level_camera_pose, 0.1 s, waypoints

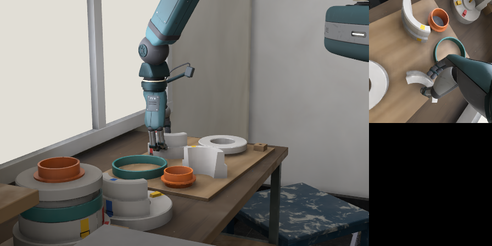R -52 341 1309, 18 80 57, -24 60 -76, 36, tips 15 21 124, 21 73 125, 4 72 125. Base. Camera 404, 0 22 97, 100 0 0
R487585577518580557476560424036t500500500i500500500m500500500 B500500500

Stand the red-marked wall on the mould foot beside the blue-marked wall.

R487585577518580558476560424027t500505500i500496500m500495500
